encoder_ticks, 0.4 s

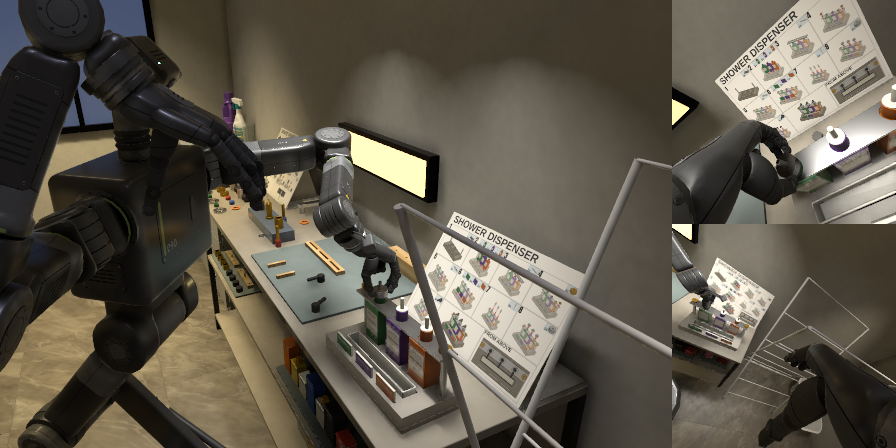R joints 110 67 -41 102 -75 115 -162, 322 -344 548, 0 0 -100, 89 45 0, 96, tips 15 -12 123, 21 106 124, 4 106 125, -13 107 122, -28 104 102. L joints 96 33 -105 114 56 -98 124, 463 158 168, 1 0 -100, -74 -67 -1, 30, tips 15 -24 124, 23 -69 125, 6 -69 125, -10 -40 66, -21 -39 59. Torso joints 300. Base. Camera 596 -845 736, -21 90 -37, 98 22 -2
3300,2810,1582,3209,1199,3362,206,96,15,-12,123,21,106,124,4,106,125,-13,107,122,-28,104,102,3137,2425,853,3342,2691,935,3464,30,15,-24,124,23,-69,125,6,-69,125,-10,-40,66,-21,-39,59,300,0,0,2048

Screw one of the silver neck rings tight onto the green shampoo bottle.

3305,2806,1582,3204,1199,3366,207,96,15,-12,123,21,106,124,4,106,125,-13,107,122,-28,104,102,3175,2560,806,3428,2594,1211,3104,12,18,-57,113,21,-53,120,5,-53,118,-10,-40,60,-20,-40,55,298,0,0,2048
